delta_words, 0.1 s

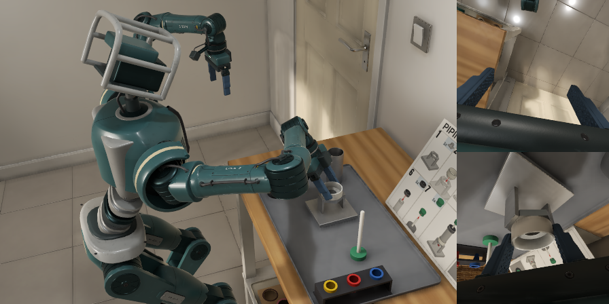R 220 933 1100, 47 84 -25, 45 1 89, 58. L -92 781 1500, 0 100 0, -40 0 92, 110. Base. Camera 1805, -5 58 81, 100 8 0

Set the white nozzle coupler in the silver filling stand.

R right 1 down 3 tipaway 0 open 14 L right 0
